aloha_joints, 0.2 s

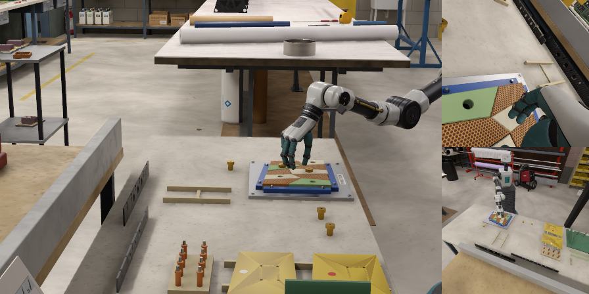R joints 72 4 49 3 -75 -2, 758 -266 852, 0 0 -100, 100 0 0, 39, tips 15 20 125, 24 74 126, 6 74 126, -9 40 66, -21 39 60. Torso joints 210. Base. Camera 2216 1224 1473, -59 -76 -27, -79 61 1
[1.261, 0.064, 0.852, 0.058, -1.302, -0.041, 0.40, 0.015, 0.020, 0.125, 0.024, 0.074, 0.126, 0.006, 0.074, 0.126, -0.009, 0.040, 0.066, -0.021, 0.039, 0.060, 0.210, 0.000, 0.000, 0.000]

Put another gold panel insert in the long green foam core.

[1.270, 0.062, 0.830, 0.056, -1.290, -0.041, 0.35, 0.015, 0.023, 0.124, 0.024, 0.073, 0.125, 0.006, 0.071, 0.125, -0.010, 0.041, 0.065, -0.021, 0.039, 0.059, 0.210, 0.006, 0.001, 0.010]
